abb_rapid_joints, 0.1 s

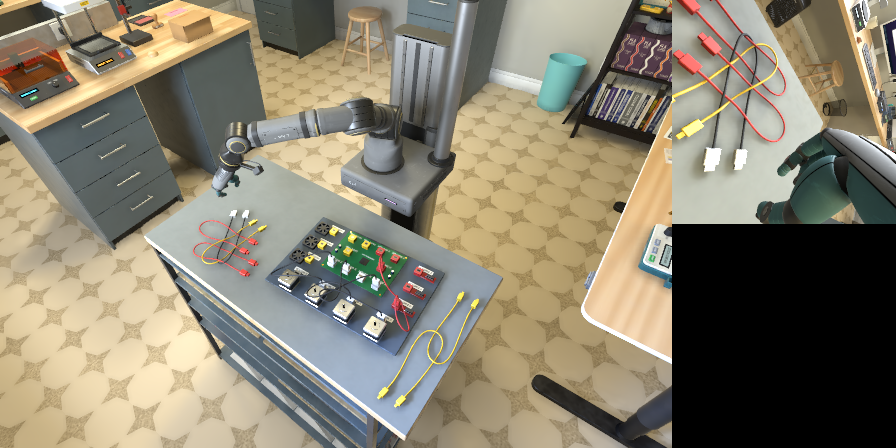R joints -22 53 -72 79 -138 -55 142, 524 -236 959, -40 -30 -87, 90 -30 -31, 19, tips 13 17 104, 13 62 105, 5 37 62. Torso joints 508. Base. Camera 1007 602 1758, -51 -45 -73, -62 78 -5
MoveAbsJ [-22.5,53.3,-72.0,78.6,-138.0,-55.3,142.5], vmax, fine, tool0;
g_MoveTo 19.3;
Set_thumb [12.8,17.3,104.1];
Set_index [13.1,62.0,105.4];
Set_middle [5.2,36.5,62.1];
Set_torso [508.0];
Set_base [0.0,0.0,0.0];

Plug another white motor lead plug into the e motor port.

MoveAbsJ [-29.2,46.6,-71.8,91.6,-133.0,-40.0,135.7], vmax, fine, tool0;
g_MoveTo 19.7;
Set_thumb [12.2,17.3,104.3];
Set_index [13.0,62.8,105.4];
Set_middle [5.2,36.6,61.9];
Set_base [0.0,-0.2,0.0];
